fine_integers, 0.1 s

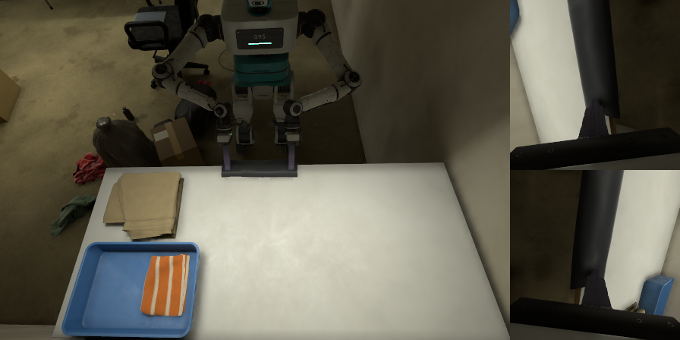R 615 -153 838, 62 0 -79, 79 1 62, 0. L 615 132 839, 62 0 -79, -79 0 -62, 0. Base. Camera 1192 35 1869, -48 -5 -88, -2 100 -5
61484,-15266,83846,18302,18456,6347,0,61533,13218,83870,-18377,18400,-6329,0,0,0,0

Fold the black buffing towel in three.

60901,-15435,82971,18565,18650,6055,0,61043,13347,83093,-18608,18578,-6034,36,4,0,0
